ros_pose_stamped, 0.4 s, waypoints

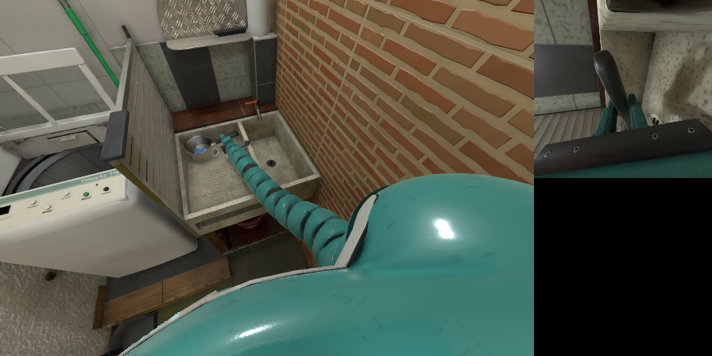R 923 -54 156, 96 18 -22, -17 -26 -95, 20. Camera 151 -26 849, 53 -19 -83, -34 -94 0
pose: {position: {x: 0.9226, y: -0.0539, z: 0.1561}, orientation: {x: -0.653, y: 0.429, z: -0.449, w: 0.433}}
gripper: {position: 0.0204}

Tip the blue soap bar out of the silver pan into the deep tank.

pose: {position: {x: 0.9126, y: -0.0568, z: 0.1772}, orientation: {x: -0.646, y: 0.437, z: -0.441, w: 0.444}}
gripper: {position: 0.0000}
